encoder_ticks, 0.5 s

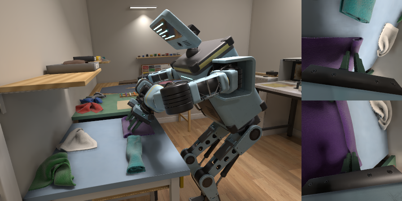R joints 108 36 -93 124 -148 74 1, 526 -75 787, 64 22 -74, 76 0 65, 4. L joints 120 32 -104 123 38 -77 10, 520 78 789, 62 -10 -77, 78 0 63, 14. Torso joints 309. Base. Camera 566 949 1162, -17 -95 -25, -98 19 -5
3281,2461,987,3456,368,2889,2057,4,3408,2407,868,3450,2485,1167,2160,14,309,0,0,2048

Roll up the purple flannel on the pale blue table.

3281,2461,987,3456,366,2889,2058,0,3429,2405,908,3385,2696,1200,2063,24,309,0,0,2048
